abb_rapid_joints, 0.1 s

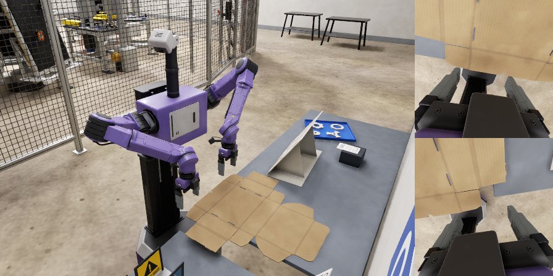R joints 142 55 30 126 -52 -75 66, 403 -247 905, -2 2 -100, 12 -99 -3, 94. L joints 138 12 44 121 -39 -54 94, 371 49 901, 0 0 -100, 11 -99 0, 94. Torso joints 714. Base. Camera 1141 -919 1733, -60 64 -47, 73 68 0
T_ROB_R: MoveAbsJ [142.0,55.2,29.7,126.3,-51.9,-75.0,65.7], vmax, fine, tool0;
T_ROB_R: g_MoveTo 94.0;
T_ROB_L: MoveAbsJ [138.0,11.8,44.3,121.1,-38.7,-53.7,94.1], vmax, fine, tool0;
T_ROB_L: g_MoveTo 94.0;
Set_torso [714.2];
Set_base [0.0,0.0,0.0];

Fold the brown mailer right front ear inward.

T_ROB_R: MoveAbsJ [144.5,53.7,25.9,126.8,-53.4,-72.4,65.4], vmax, fine, tool0;
T_ROB_L: MoveAbsJ [138.0,11.7,44.3,121.1,-38.8,-53.7,94.1], vmax, fine, tool0;
Set_base [0.1,0.0,0.0];
